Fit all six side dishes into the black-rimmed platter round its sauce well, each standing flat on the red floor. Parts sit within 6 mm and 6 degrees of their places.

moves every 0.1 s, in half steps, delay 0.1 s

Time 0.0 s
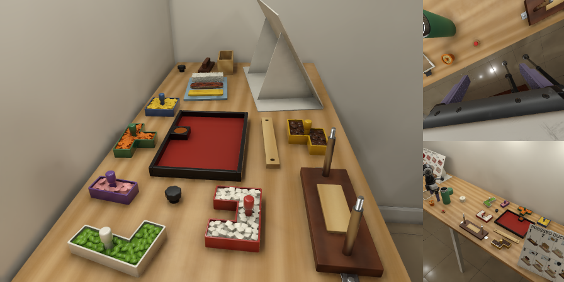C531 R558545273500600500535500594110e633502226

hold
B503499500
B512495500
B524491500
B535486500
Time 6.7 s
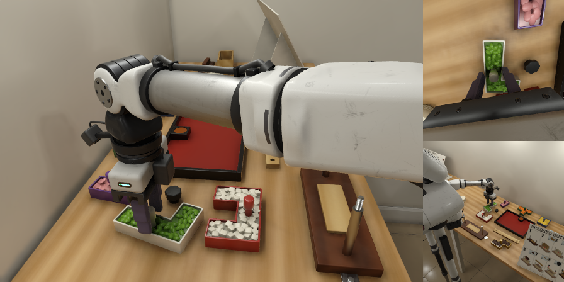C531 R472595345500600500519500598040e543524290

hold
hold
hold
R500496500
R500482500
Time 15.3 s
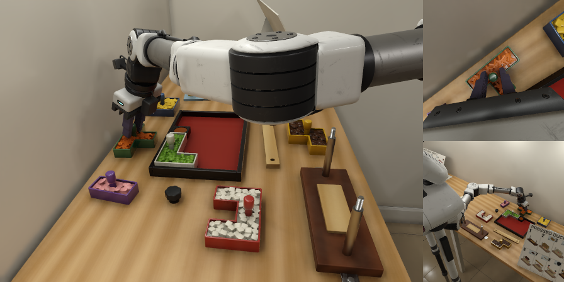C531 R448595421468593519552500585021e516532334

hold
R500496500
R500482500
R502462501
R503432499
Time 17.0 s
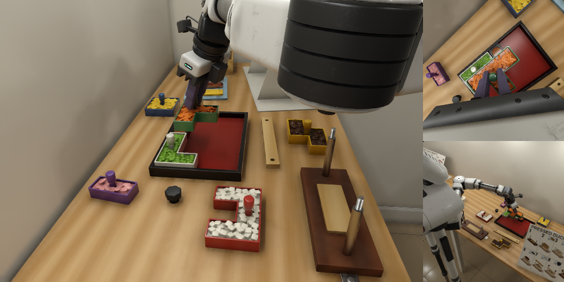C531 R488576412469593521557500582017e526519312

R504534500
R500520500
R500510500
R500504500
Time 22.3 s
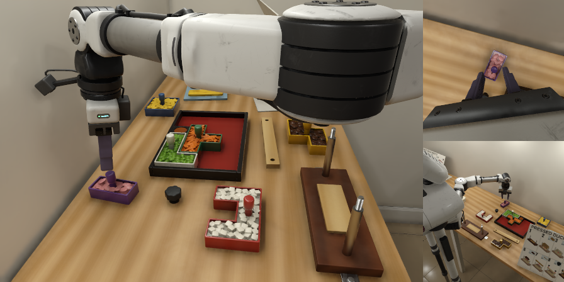C531 R449583371487599495467500594040e525522314

hold
R500510500
R500524500
R499542502
R499554502
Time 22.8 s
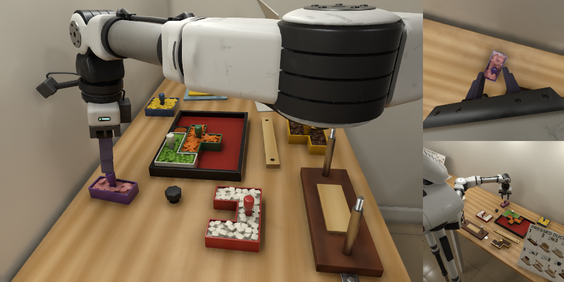C531 R449585371487599495467500595040e524523314

R500548500
R501532498
R500514500
hold
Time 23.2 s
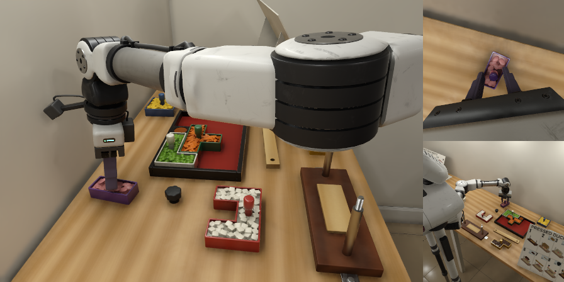C531 R449595371487599495467500595040e524528314

hold
hold
R500500500500500500460
hold
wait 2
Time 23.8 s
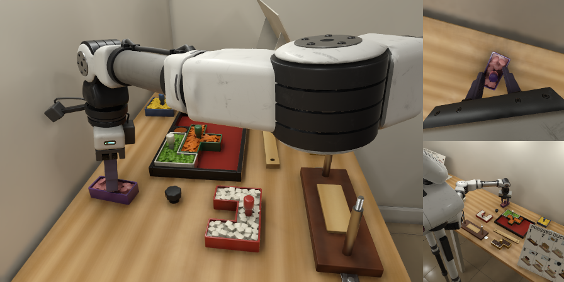C531 R449595371487599495467500595034e524529314

hold
hold
R500490500
R500472500
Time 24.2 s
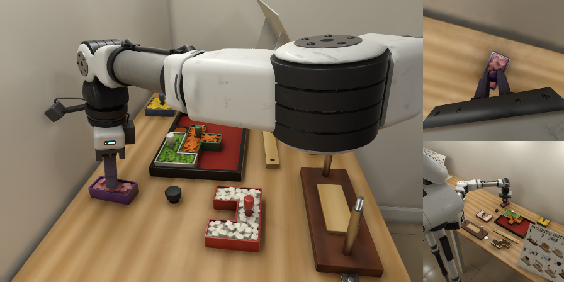C531 R449595371487599495467500595017e524529314

R501442503500502500500e504464498
R503412506500504500500e501446503
R510408519500512500500
R520428541500524500500
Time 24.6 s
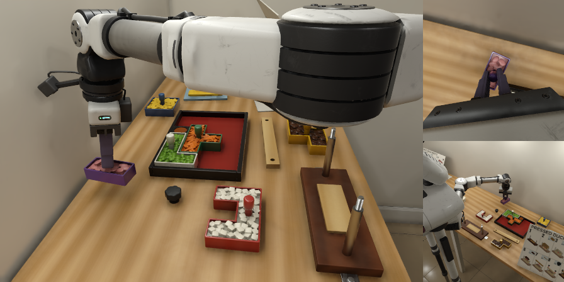C531 R449581372487599496470500595017e524522314

R532462569500540500500
R541484597500556500500e485492531
R550498614500566500500e484494537
R555500618500570500500
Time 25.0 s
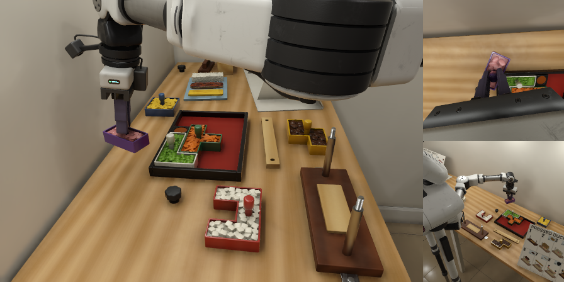C531 R456574388486599500502500600017e523518318

R555500621500570500500
R556500624500570500500e476504562
R555500621500570500500e478500568
R556500619500570500500e479506573
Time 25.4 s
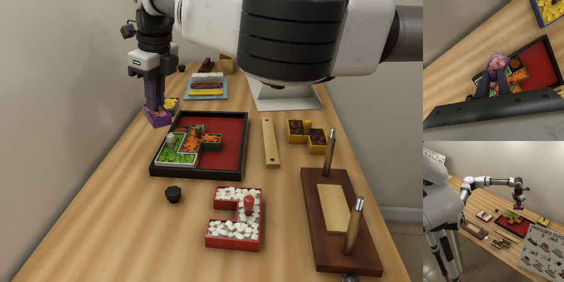C531 R468574414488599507552500585017e518519329

R552500610500564500500e483512571
R544500596502556501500e488508562
R531512571502542501500
R519530543500526500500
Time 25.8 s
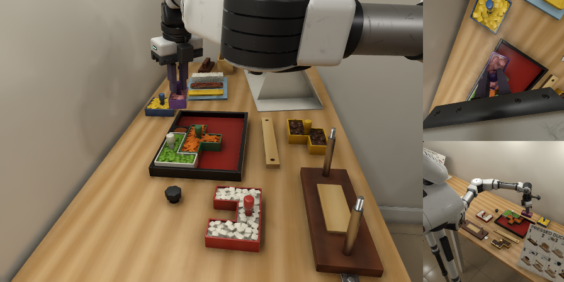C531 R478574437492599512584500554017e515520344

R510542519500512500500
R503542506
R502530501
R500516500
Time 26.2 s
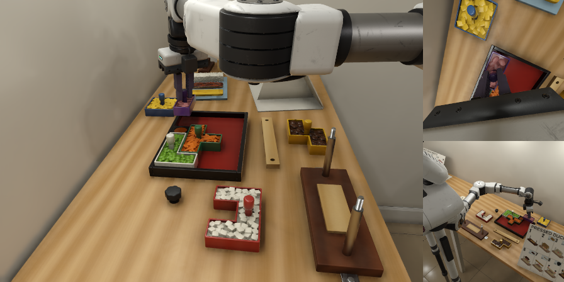C531 R480583441493599512588500547017e514525348

R500508500
hold
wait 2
R500500500
R501504498500502500500
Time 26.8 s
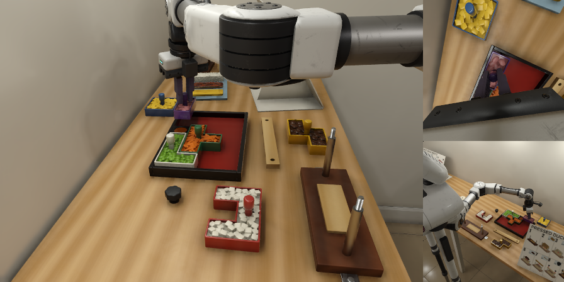C531 R480584441493599512588500547017e514526348

R503510499
R500510500
R500510500e500500500
R500510500e500500500
